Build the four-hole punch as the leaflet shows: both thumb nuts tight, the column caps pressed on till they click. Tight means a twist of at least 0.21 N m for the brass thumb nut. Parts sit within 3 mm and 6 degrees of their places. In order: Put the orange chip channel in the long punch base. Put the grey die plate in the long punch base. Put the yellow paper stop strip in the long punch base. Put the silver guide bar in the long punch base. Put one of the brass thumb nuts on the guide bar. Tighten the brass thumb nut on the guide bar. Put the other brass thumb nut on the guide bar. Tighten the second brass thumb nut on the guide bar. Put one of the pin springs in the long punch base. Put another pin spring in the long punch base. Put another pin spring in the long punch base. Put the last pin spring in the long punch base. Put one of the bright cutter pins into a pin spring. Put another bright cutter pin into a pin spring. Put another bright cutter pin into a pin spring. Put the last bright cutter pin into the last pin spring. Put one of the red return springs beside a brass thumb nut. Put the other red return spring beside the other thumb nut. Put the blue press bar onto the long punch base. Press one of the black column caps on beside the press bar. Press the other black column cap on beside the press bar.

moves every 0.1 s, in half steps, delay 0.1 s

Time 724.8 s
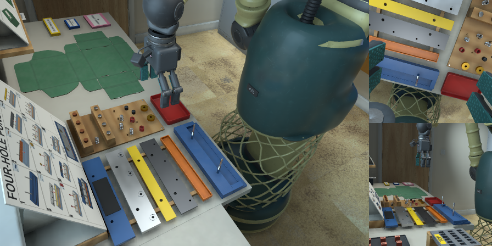C545 R496619400500600499449500586112e553511493

hold
B496500506
B486500520
R504498499 B475499537
R508496498 B466498552
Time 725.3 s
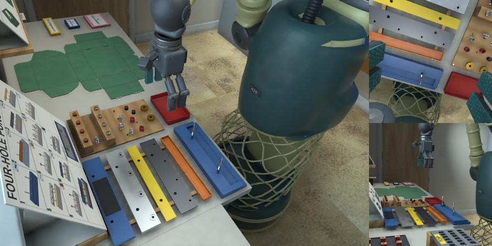C545 R502619397500600499446501584112e555511492

B461498558
B461498556
B466498550
B475499536
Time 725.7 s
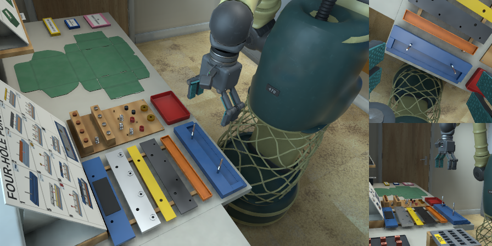C545 R534618386500600499432500573112e569511489

B487500517
R495502503
R494502501
hold
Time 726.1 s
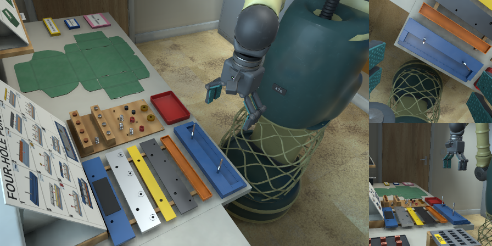C545 R543619385500600499429500570112e575511489

hold
hold
hold
R496510501500490500460
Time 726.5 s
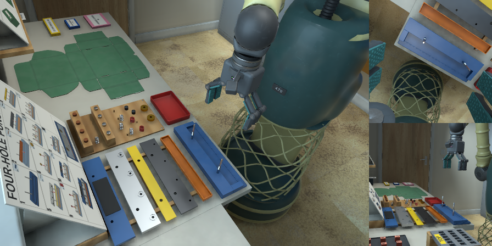C545 R543619385500600499429500570112e575511489

R491520504500480500460
R484528504500474500460
R484530504500470500460
R487530505500470500460
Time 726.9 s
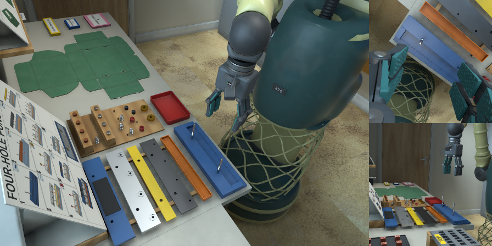C545 R540623385500600499419500558064e569512489

R487530505500470500460
R485532506500470500500
R484532504500470500500
R485530506500470500500
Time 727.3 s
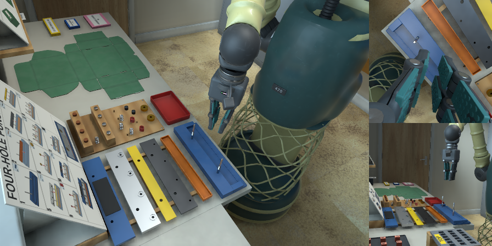C545 R537630386500600499407500538016e560514489

R485530506500470500500
R484530504500470500500
R484530504500470500500
R485530506498470500500
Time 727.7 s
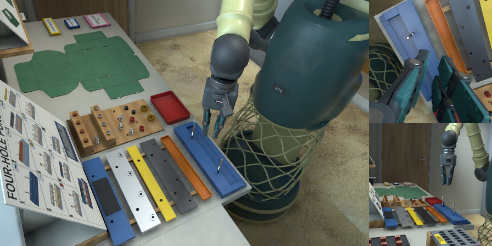C545 R534637387500600500401500515016e551517488

R485532506498470500500
R485532506500470500500
R486532503500470500500
R486530503500470500500
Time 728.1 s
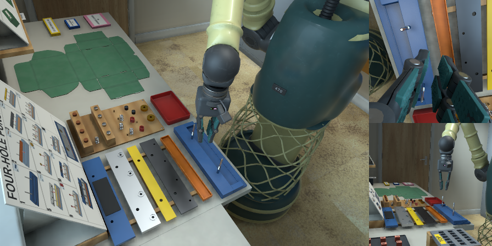C545 R530644388500600499400500492016e543521488

R485530506500470500500
R485530506500470500500
R485530506500470500500
R484530504500472500500e459524501
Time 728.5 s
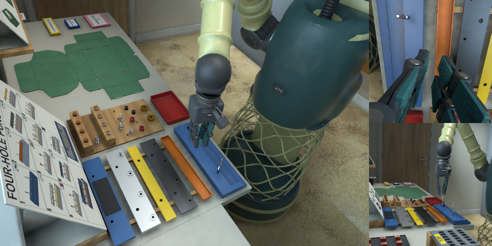C545 R527651389500600499405500469016e534525488

R484530504500472500500
R487528505500474500500
R491522504500478500500
R496512501500486500500
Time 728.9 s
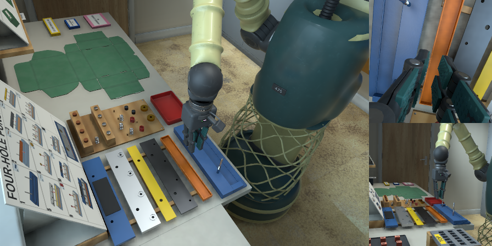C545 R524657390500600500413500450016e526530488

hold
hold
hold
hold
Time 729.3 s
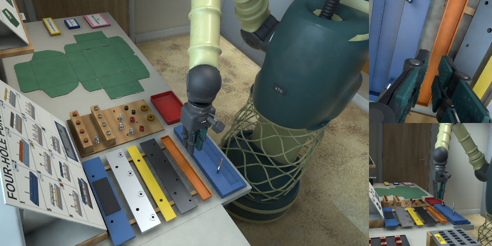C545 R523658390500600500415500447016e524532488

R500528500
R500558500
R498580498500502502500
R498582498
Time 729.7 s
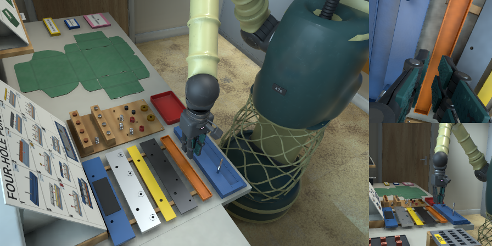C545 R523667390500600500415500447016e524534485

R500564500
R500542500498500500500
R500520502
hold
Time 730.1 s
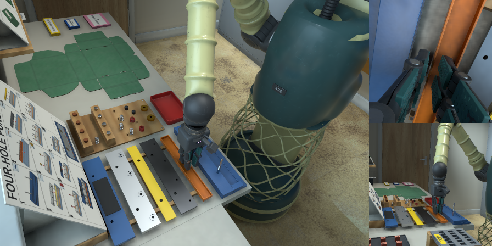C545 R523680390500600499415500448016e523539476

hold
hold
R500500500500500500484
hold
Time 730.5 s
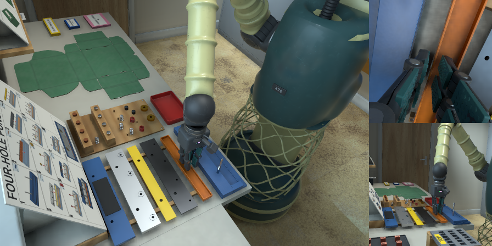C545 R523680390500600499415499448016e523539476

hold
hold
R500494500
R502470500e498490519
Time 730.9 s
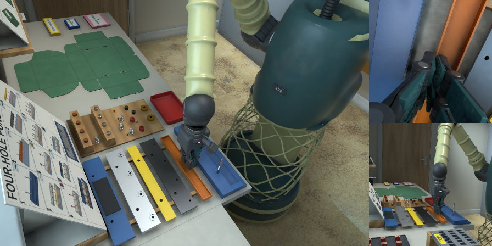C545 R523680390500600499415499448002e523539476

R505442503e502478536
R515418511e513464548
R529410518e523458554
R546416529500502500500
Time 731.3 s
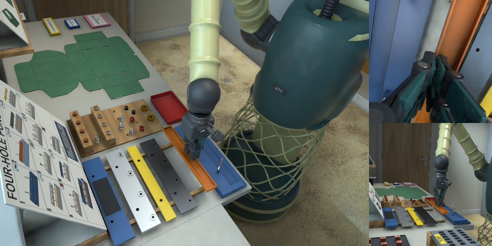C545 R525666392500600499415499448002e524534483

R562428537
R571440543502502500500
R569456544
R555506535
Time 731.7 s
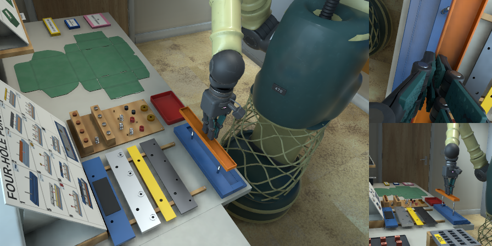C545 R539651400499600499414498449002e533523495

R538558524502502498500
R521588512
R510588506e495522444
R505576503e496522448
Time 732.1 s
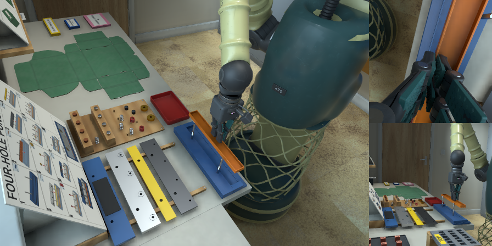C545 R546664404500600500414500450002e537522492

R500560502498500502500e500518457
R502534500e501510477
Re503502493
hold
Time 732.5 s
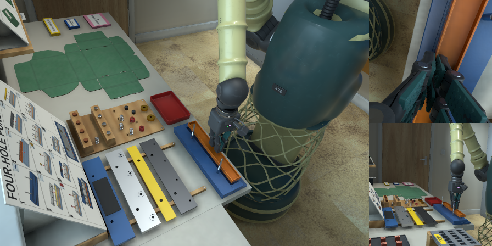C545 R546674405499600499414499450002e537526483

hold
R498508498500500498500
R497516497500498498500
R498520498
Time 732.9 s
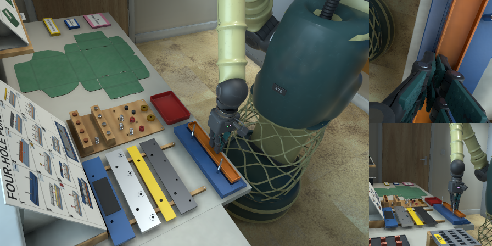C545 R546675405500600499414500449002e536527482

R500518500
R500514500
R500512500
hold
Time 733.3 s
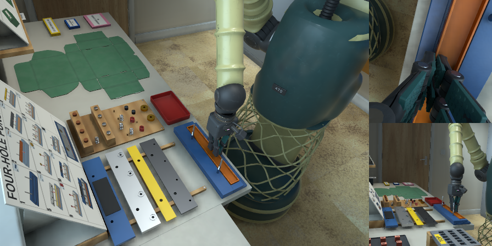C545 R546679404500600499414500449002e536529479

hold
R500500500
hold
R500500500500500500520
hold
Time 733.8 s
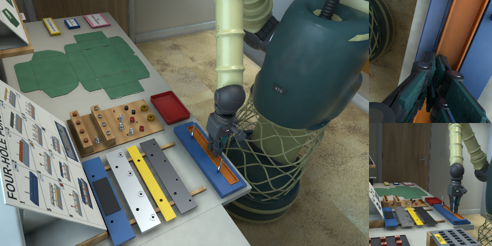C545 R546680404500600499414500449002e536529479

hold
hold
R500498500
R500488500
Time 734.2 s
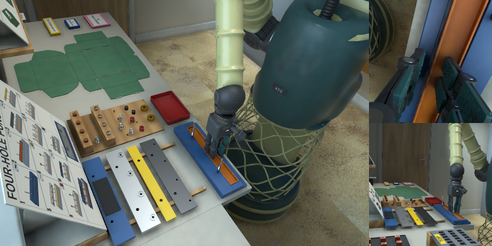C545 R546680404500600499414500449026e536529479

R497476497
R476460485
R450454470
R429466459
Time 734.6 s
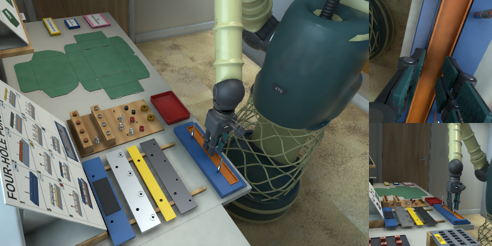C545 R542673402500600499414499449026e535528482

R419486451
R416498447
R414500448
R415502450
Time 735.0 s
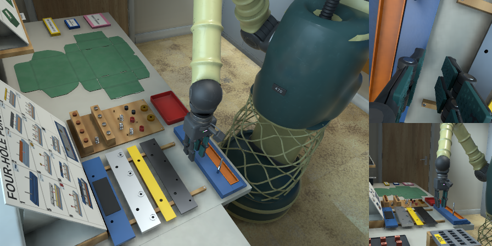C545 R524670392501600499414500449026e525533483

R419506451
R433512460e465540481
R452516470e474532483
R474510483
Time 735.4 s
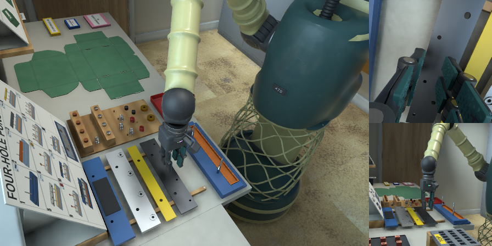C545 R508672382501600500414500449026e517542479

hold
hold
hold
hold
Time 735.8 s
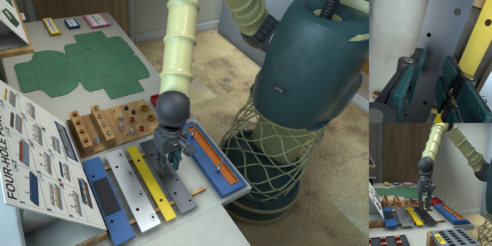C545 R506673381500600499414500449026e515545477

hold
hold
R502500502
hold
hold
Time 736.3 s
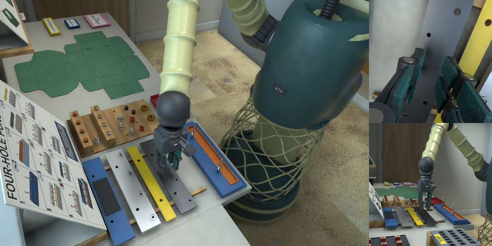C545 R506673381500600499414499449026e515544477

hold
R500520500500500500534
R500538500
R500542498
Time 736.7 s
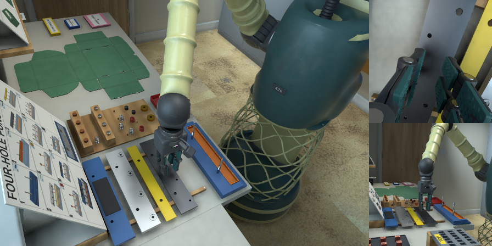C545 R506676381500600499414499449032e515545476

R500532498500502500500
R500516500
hold
hold
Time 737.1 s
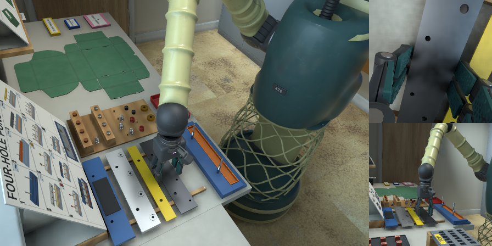C545 R505681381500600499413500450060e515548473

R502500500500500500484
hold
hold
hold
R500498500
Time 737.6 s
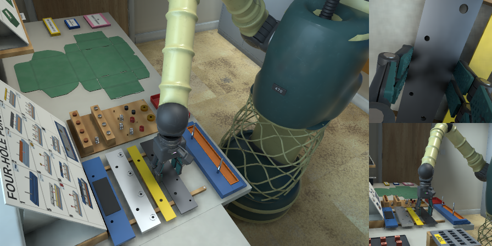C545 R506681381500600499414500450056e515548473

R500490500
R502474502
R509438504
R521410512
R540404524
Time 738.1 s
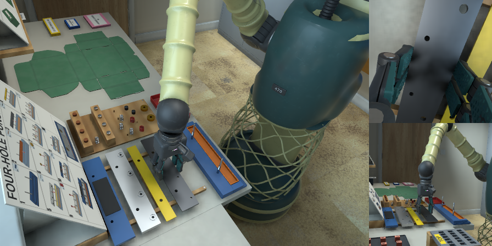C545 R506676381500600500413500450056e516545476

R557418534e530446553
R573438543
R583456549
R588468552
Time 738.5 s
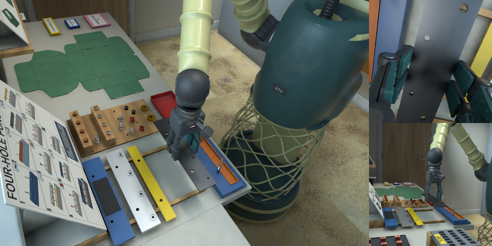C545 R518659388500600499413499450056e523533487

R587478550
R571498541
R550514530
R524512515
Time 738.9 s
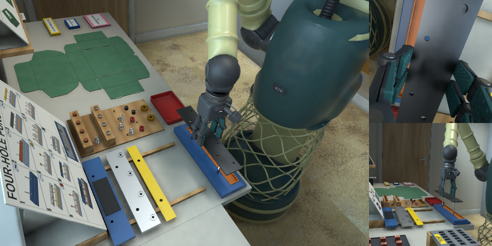C545 R536655398499600499414499450056e533524493

R507502505
hold
hold
R502508500
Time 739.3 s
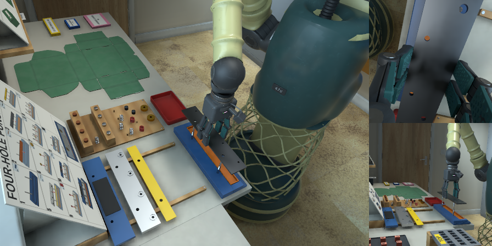C545 R539657400500600499414500450056e534524493

R502518502e491510490
R500526502500498500500e491512486
R500526500e494510483
R502526500e498510482
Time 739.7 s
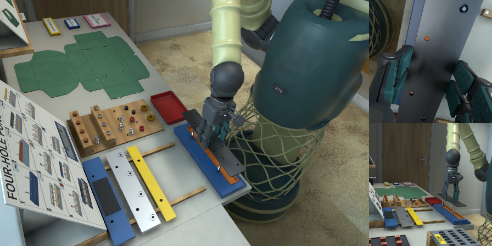C545 R539662400500600499414500449056e533525490

R500524500
R500524500
R500526500
R500526500
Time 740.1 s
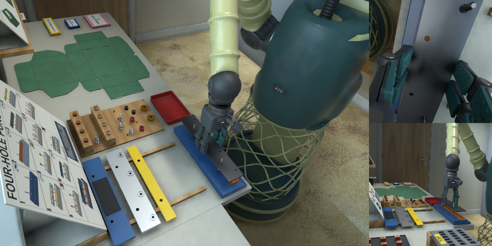C545 R539668400500600499414500449056e532527486

R502524500
R502524502
R500524502
R500518502
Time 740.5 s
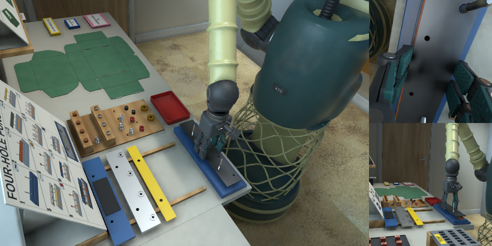C545 R539675400500600499414500449056e532530482

R500508500
R502500500
R502500500
hold
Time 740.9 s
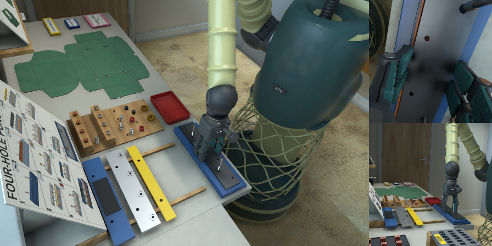C545 R539678400500600499414499449056e532530479

hold
R502504500500500498514
R502504500500500498510
R500502500502500500500
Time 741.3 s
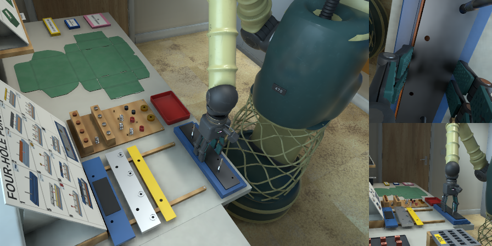C545 R539678400500600498414499449060e533530479

hold
R500496502
R500488500
R483478489
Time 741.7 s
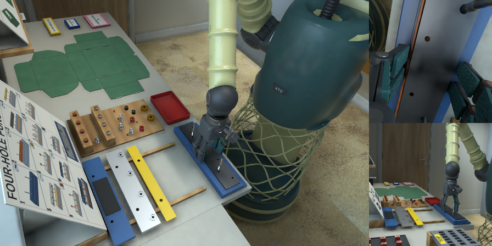C545 R539678400500600499414499449066e533530479

R450470470
R422474454
R410486447
R407494445e448544489
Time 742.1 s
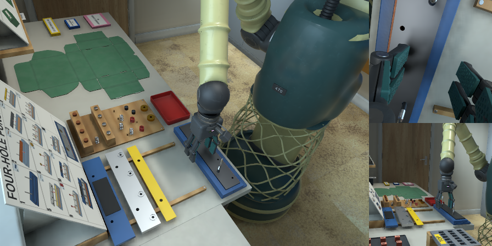C545 R529672395500600499414500449066e527533482

R407496443
R405500444
R407500443
R419504451
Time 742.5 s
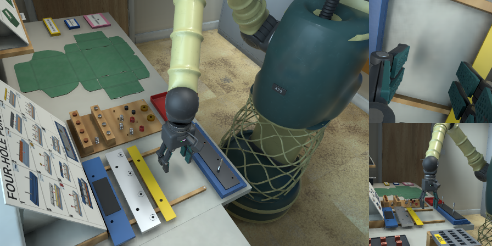C545 R508671383500600500414500449066e517543478

R431512460
R455512473
R481506488
hold
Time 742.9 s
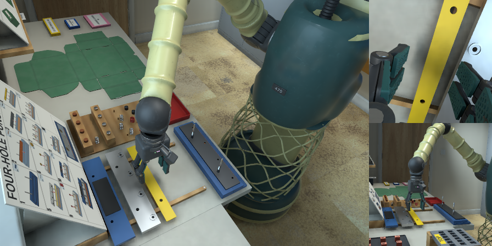C545 R493673374501600500414501449066e511551473

R502500502498500500500
hold
R500500500
R502508500500500500473
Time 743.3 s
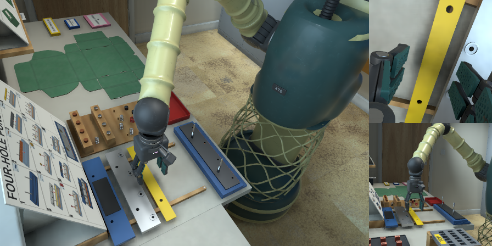C545 R493674374500600499414500449066e511552473

R502524498
R500536498
R498536500500500502500
R500522500
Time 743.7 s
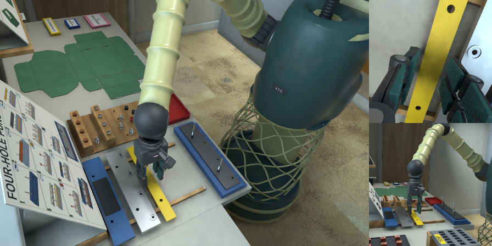C545 R493678373500600499414500449039e510554471

R502508500
hold
hold
hold
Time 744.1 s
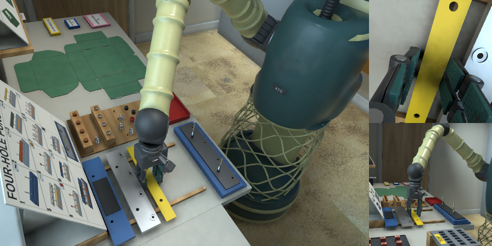C545 R493681374499600499414499449039e511555470

R500498500500500500482
hold
hold
hold
